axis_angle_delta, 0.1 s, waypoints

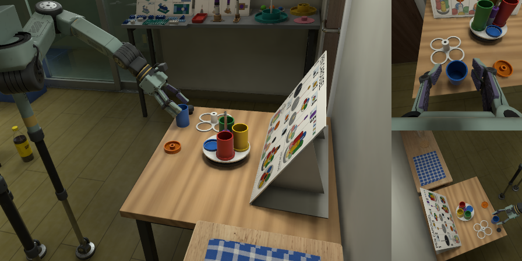R 670 131 79, 70 -24 -67, -33 -94 0, 66. Camera 822 -896 662, -8 83 -56, 100 5 -7

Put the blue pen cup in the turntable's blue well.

position: 0.0 0.0 -0.4; rotation: -0.92 -0.25 0.30 0.4
